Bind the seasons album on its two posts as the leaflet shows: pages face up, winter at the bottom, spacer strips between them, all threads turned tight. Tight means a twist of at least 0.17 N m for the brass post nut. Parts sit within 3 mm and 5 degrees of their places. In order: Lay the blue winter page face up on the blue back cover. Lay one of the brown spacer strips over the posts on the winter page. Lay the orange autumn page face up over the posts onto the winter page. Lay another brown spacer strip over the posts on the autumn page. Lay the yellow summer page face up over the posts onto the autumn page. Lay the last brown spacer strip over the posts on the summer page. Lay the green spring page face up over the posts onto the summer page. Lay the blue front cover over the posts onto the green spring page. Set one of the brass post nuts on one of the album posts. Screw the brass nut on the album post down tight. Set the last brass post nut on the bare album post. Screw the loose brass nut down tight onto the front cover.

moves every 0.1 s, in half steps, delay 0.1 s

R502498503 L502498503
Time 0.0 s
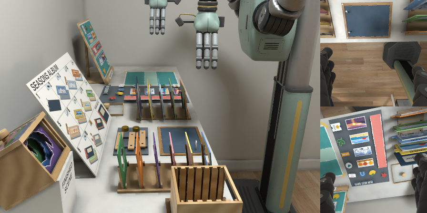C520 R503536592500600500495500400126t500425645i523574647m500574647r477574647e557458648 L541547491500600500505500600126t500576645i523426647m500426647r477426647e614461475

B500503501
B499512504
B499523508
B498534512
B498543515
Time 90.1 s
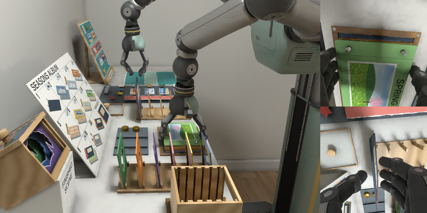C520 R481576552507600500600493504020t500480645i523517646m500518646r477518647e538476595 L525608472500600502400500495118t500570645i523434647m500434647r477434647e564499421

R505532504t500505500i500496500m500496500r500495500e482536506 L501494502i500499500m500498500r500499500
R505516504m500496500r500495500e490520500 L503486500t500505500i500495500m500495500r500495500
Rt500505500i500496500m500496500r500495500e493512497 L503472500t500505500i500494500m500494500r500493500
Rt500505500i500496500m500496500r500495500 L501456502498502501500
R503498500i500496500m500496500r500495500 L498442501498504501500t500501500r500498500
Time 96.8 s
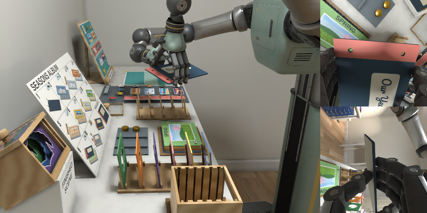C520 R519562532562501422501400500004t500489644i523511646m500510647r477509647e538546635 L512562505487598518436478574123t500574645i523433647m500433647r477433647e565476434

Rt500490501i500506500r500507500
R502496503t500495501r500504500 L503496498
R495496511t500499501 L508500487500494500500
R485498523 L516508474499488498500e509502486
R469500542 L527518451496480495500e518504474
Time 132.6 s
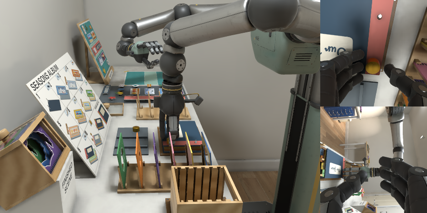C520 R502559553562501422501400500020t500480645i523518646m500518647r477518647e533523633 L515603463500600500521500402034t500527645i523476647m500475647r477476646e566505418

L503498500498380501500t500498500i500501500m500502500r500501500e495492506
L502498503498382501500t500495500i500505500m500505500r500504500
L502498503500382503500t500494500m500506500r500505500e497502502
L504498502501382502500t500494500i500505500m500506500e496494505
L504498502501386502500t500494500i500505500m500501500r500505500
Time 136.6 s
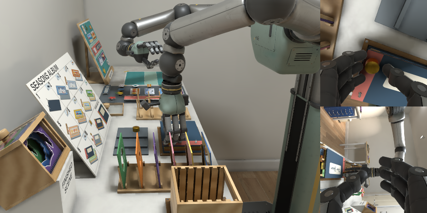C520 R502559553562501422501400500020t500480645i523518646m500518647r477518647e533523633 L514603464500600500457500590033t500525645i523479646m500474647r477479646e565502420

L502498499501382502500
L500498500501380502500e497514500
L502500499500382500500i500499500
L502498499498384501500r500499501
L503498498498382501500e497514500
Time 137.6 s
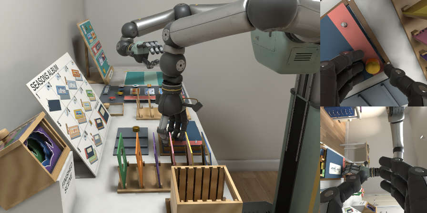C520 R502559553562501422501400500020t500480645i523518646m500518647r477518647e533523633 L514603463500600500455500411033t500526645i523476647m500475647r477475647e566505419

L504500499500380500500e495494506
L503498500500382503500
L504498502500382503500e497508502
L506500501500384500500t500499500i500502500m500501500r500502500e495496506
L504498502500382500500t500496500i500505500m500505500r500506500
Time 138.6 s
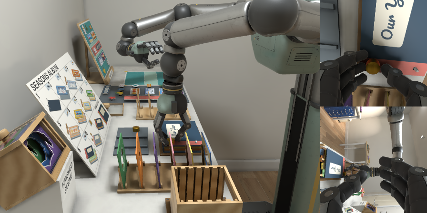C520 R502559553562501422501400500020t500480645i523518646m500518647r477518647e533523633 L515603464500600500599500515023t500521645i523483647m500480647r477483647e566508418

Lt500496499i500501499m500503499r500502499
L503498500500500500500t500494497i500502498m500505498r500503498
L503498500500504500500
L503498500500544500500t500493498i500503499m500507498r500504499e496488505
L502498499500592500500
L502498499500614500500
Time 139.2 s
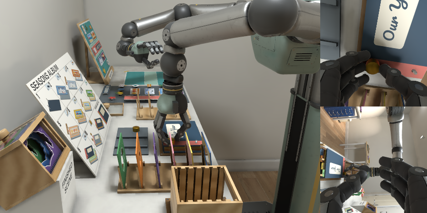C520 R502559553562501422501400500020t500480645i523518646m500518647r477518647e533523633 L515603464500600500600500508021t500518644i523486645m500480647r477487645e566507418

L502500499500618500500t500494498i500502500m500508498e494486509
L499498498500618500500i500501500
L499498498500620500500t500493498i500501500m500509498r500501500
L500498500499618498500e493484510
L500498500499620498500i500501500
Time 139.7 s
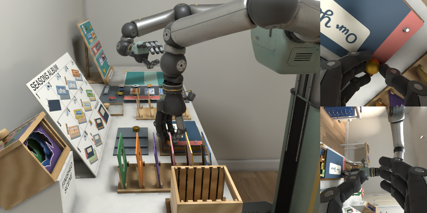C520 R502559553562501422501400500020t500480645i523518646m500518647r477518647e533523633 L515603463500600500552500415020t500517644i523488645m500480647r477489645e566504419

L498500501500620500500e492482513
L500500503500620500500t500495498m500508498
L500498503500618500500t500498499m500503499
L501498502500620497500t500501500i500499500m500499500e493500507
L503500500499618498500r500499500
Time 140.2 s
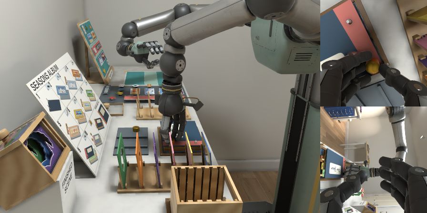C520 R502559553562501422501400500020t500480645i523518646m500518647r477518647e533523633 L514603463499600500445500416020t500518644i523489645m500480647r477490645e565499421

L502500503500614500500t500501500i500498500m500499500r500498500
L503500500500576500500t500501500i500498500m500499500e497508500
L502498496t500503500i500496500m500497500r500496500
L503498490500504500500t500507500i500491501m500495500r500491501
L503498488t500508500i500491501m500496499r500489501
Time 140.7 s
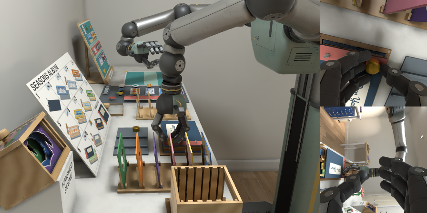C520 R502559553562501422501400500020t500480645i523518646m500518647r477518647e533523633 L514603463500600500402500479024t500520644i523486645m500477647r477488645e565499421

Lt500505500i500492501m500499499r500491501
hold
Li500497501m500501500
Lr500498500
L502498499
L500500497501500494500
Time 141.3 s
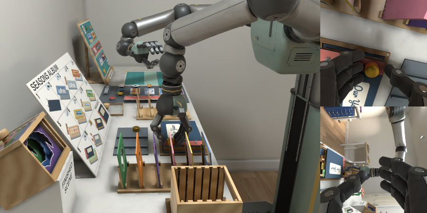C520 R502559553562501422501400500020t500480645i523518646m500518647r477518647e533523633 L514603461500600500402500479033t500526644i523476646m500475647r477477646e566500420

L500502497503500488500
hold
L500498500500500497500
hold
Lt500498500i500503500m500503500r500502500
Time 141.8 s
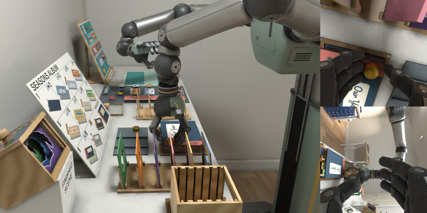C520 R502559553562501422501400500020t500480645i523518646m500518647r477518647e533523633 L514604461506600501402506479033t500526644i523476647m500475647r477475646e564500421

L503498500t500496500i500505500m500505500r500504500
Li500505500m500505500
Lt500496500i500505500m500505500r500504500
Lt500496500i500505500m500505500r500504500
Lt500496501i500505500m500501500r500504501
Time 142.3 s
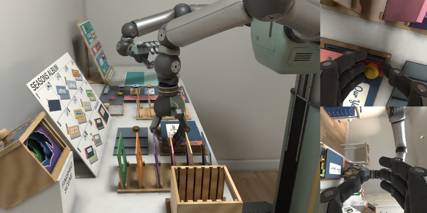C520 R502559553562501422501400500020t500480645i523518646m500518647r477518647e533523633 L514604461506600501402506479025t500523644i523481647m500480647r477479646e564500422

Li500505500r500504501
Lt500496500i500505500m500499499r500505500
Lt500495500i500505500r500506500
Lt500495500i500505500r500501499
Lt500495500i500505500
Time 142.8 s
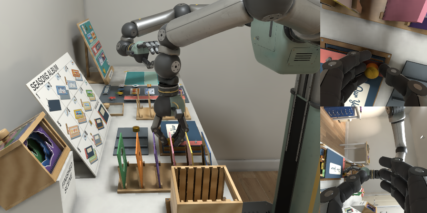C520 R502559553562501422501400500020t500480645i523518646m500518647r477518647e533523633 L514604461506600501402506479020t500518645i523488647m500480646r477484647e564500422

Lt500501500i500505500
Lt500501500i500505500m500499501
Lt500489496i500505498m500505499r500507498
Lt500477489i500509495m500511497r500513496
Lm500511496r500513495
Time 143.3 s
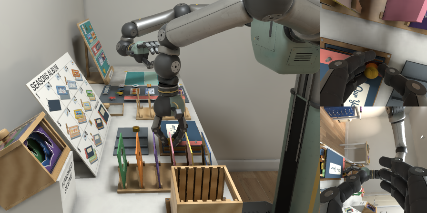C520 R502559553562501422501400500020t500480645i523518646m500518647r477518647e533523633 L514604461506600501402506479018t500515645i523495646m500479647r477483647e564500422

Lt500481490m500511496r500514495
Lt500482490m500512495r500515494
Lm500512496
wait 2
L501498502500516500500
L500500503500532500500
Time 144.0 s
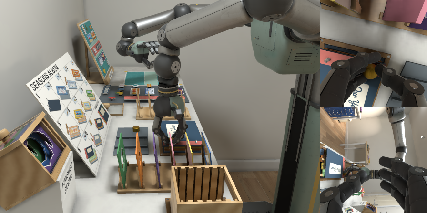C520 R502559553562501422501400500020t500480645i523518646m500518647r477518647e533523633 L514604461506600501402506480013t500511643i523502642m500480646r477483647e564500421

L500500503500540500500
L500502503498540501500t500479489i500502499m500515495r500517494
L500502503498538501500t500477487i500504498m500516494r500518493
L500500503500538500500t500474485i500505497m500517494r500520492
L501500504500540500500t500475485
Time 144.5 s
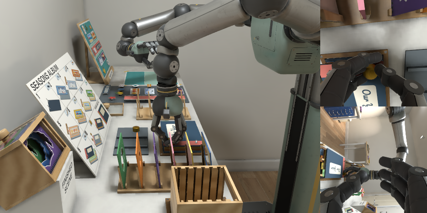C520 R502559553562501422501400500020t500480645i523518646m500518647r477518647e533523633 L513604461506600499401506516012t500510643i523504641m500480646r477483646e562499424

L501500504500540500500
L502500503500540500500e492510506
L502500503498540501500
L502500503498540501500
L501500502500536500500
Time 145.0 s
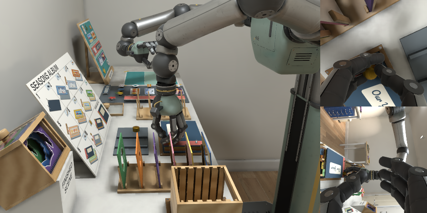C520 R502559553562501422501400500020t500480645i523518646m500518647r477518647e533523633 L512604462505600497414506551012t500510643i523507639m500480646r477484646e561499425

L503500500500528500500
L503500500500520500500
L503500500500514500500
L503500500498514501500
L503500500500514503500
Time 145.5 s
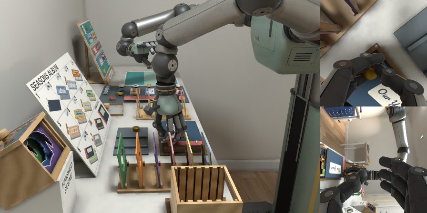C520 R502559553562501422501400500020t500480645i523518646m500518647r477518647e533523633 L512604462505600496427507568011t500510643i523507639m500480646r477484646e560498426

L503500500501514502500
L503500500500514500500
L503500500500514500500t500476486m500518493r500521491
L503500500500514500500
L503500500501514502500
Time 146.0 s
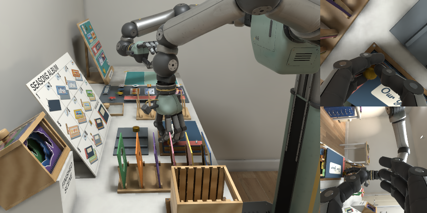C520 R502559553562501422501400500020t500480645i523518646m500518647r477518647e533523633 L512604463504600495435506576011t500510643i523507639m500481646r477484646e560497427

L503500500501514502500
L502500499498514501500
L502500499498516501500
L503500500500516500500
L503498500500494500500
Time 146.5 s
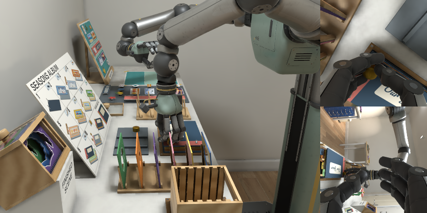C520 R502559553562501422501400500020t500480645i523518646m500518647r477518647e533523633 L512604463503600495445506584011t500510643i523507639m500481646r477484646e560496427

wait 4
Lt500486493m500510497r500512495
Lt500499500m500501500r500501500
Lt500501500i500499500m500499500r500499500
hold
Lt500500499i500498500m500500499
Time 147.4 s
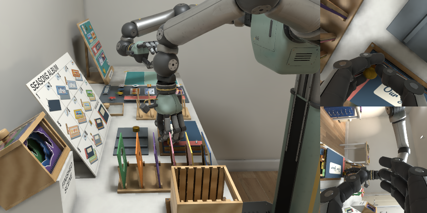C520 R502559553562501422501400500020t500480645i523518646m500518647r477518647e533523633 L512604463504600495442507581016t500512644i523506639m500478646r477482647e560497427

Lt500500499m500500499r500499500
Lt500504500i500495501m500496500r500496500
Lt500512501i500483505m500491501r500491500
Lt500516501i500479506m500489501r500489500
Lt500512501i500477506m500494501r500493500
Lt500508501i500484503m500499500r500499500
Lt500505501i500490502m500502500r500503500
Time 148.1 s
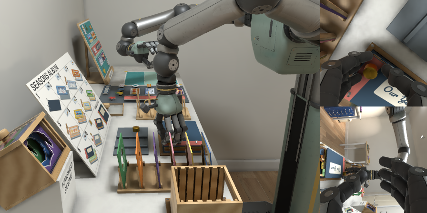C520 R502559553562501422501400500020t500480645i523518646m500518647r477518647e533523633 L512604463504600495442507581037t500524644i523486645m500469647r477472647e560497427

L500500500t500505501i500495501m500503500r500504500
Lm500503500
Lm500503500
Li500499500m500503500
Lt500503501m500503500
L503496500
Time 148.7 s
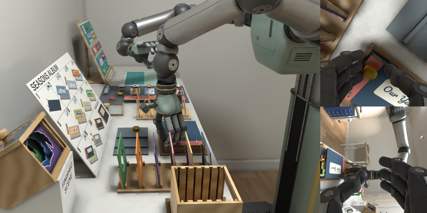C520 R502559553562501422501400500020t500480645i523518646m500518647r477518647e533523633 L512604463504600495442506581036t500527644i523476647m500473647r477475647e560497427

L503488500m500502500
L500478503500492500500t500500501
L496470508501478502500t500498500
L492474513501456504500t500497500
L488484521501432504500
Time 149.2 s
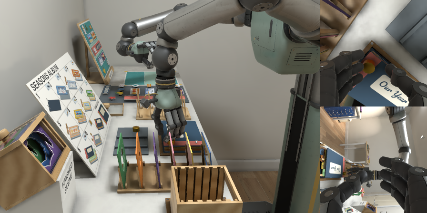C520 R502559553562501422501400500020t500480645i523518646m500518647r477518647e533523633 L511599464503600496433505574035t500528645i523476647m500476647r477475647e561495427

L484496526504416505500
L481500528502406506500e484518512
L481500528502404506500e483516514
L481500528502404506500e482518516
L481500528502402503500
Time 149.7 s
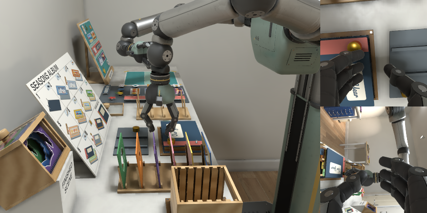C520 R502559553562501422501400500020t500480645i523518646m500518647r477518647e533523633 L506598471501600499400501501033t500527645i523476647m500476647r477475647e558499429

L481500528501404502500
L481502528498404501500e477508529
L481500528498404501500e476500535
L481498528501404502500e478508531
L482500530501402502500e477506534
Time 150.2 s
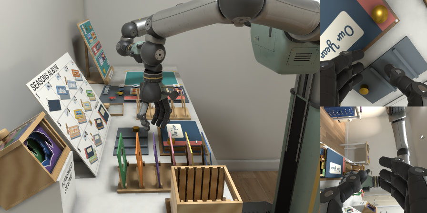C520 R502559553562501422501400500020t500480645i523518646m500518647r477518647e533523633 L500599479500600500439500421033t500527645i523476647m500476647r477475647e553502434

L481500528500404500500e479502535
L481500528500404500500e479510532
L481502528501404502500e480506534
L481502528500404503500e480506537
L481498528498404501500e481504538
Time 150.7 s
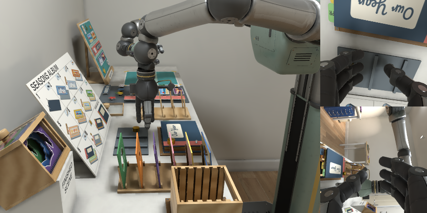C520 R502559553562501422501400500020t500480645i523518646m500518647r477518647e533523633 L494599487500600500524500403033t500527645i523476647m500476647r477475647e548503442

L483500527500404500500e481508538
L480500527501402502500e483510534
L481500528501402502500e483510537
L481500528500404500500e485506538
L483502527500408500500e485508541
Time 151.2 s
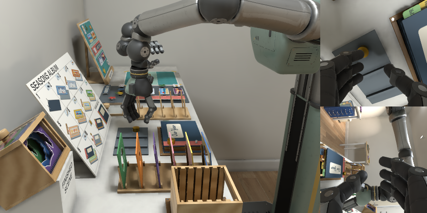C520 R502559553562501422501400500020t500480645i523518646m500518647r477518647e533523633 L488600495500600500592500460033t500527645i523476647m500476647r477475647e544504451

L486500522500422500500e487510534
L491498514500444503500e490510524
L496498508500466503500
L501500502500486500500
hold
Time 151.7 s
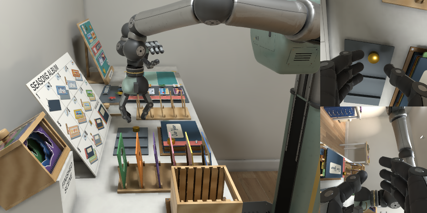C520 R502559553562501422501400500020t500480645i523518646m500518647r477518647e533523633 L484600499500600500599500514033t500527645i523476647m500476647r477475647e541506458

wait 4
L503498498
hold
hold
L503504498
L502514499
L503526500
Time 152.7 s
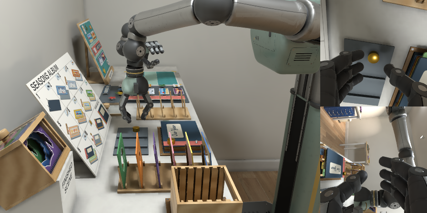C520 R502559553562501422501400500020t500480645i523518646m500518647r477518647e533523633 L484601499500600500599500514033t500527645i523476647m500476647r477475647e541506458

L503532500
L502530499501500502500
L503526500t500497500i500502500m500502500r500502500
L504516499t500494500i500505500m500505500r500505500
L504510499m500505500r500505500
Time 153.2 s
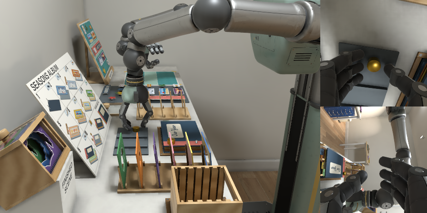C520 R502559553562501422501400500020t500480645i523518646m500518647r477518647e533523633 L484608499500600500599500514032t500526645i523476647m500476647r477476647e540511458

Lt500494500i500505500m500505500r500505500
L502500499t500495500i500505500m500505500r500505500
Lt500496499i500501500m500502500r500501500
Lt500493497i500502499m500503499r500502499
Lt500490496i500503499m500505498r500503499
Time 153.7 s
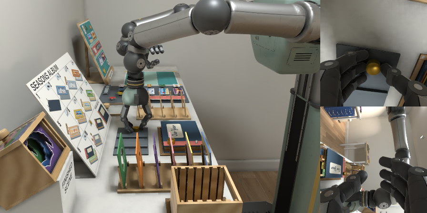C520 R502559553562501422501400500020t500480645i523518646m500518647r477518647e533523633 L484610499500600500599500514022t500520646i523483647m500481647r477482647e540512458

Lm500506498
L502488499i500503499m500509497r500504499
L503474498i500503499m500511497
L509458496
L517448490
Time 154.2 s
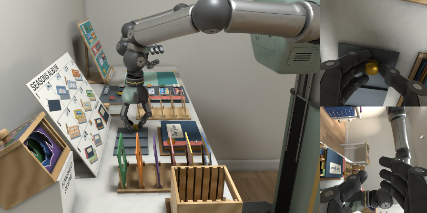C520 R502559553562501422501400500020t500480645i523518646m500518647r477518647e533523633 L484607499499600500599500514020t500517644i523486645m500479647r477486645e541511458

L536450474500502500500e517466463
L554460459500504500500e526468444
L569468448500506500500e537470429
L578472441500508500500e545464428
L581476441500506497500e550466429
